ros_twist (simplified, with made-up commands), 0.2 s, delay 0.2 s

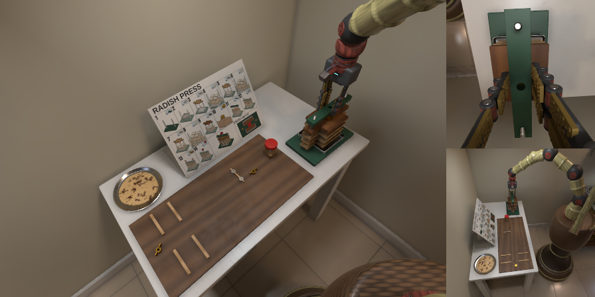R 693 10 191, 1 0 -100, 80 60 1, 31. Camera 47 335 801, 62 6 -78, -1 -100 -8

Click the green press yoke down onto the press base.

twist: {linear: {x: -0.003, y: 0.003, z: -0.027}, angular: {x: 0.00, y: 0.00, z: 0.00}}
gripper: {position: 0.000}
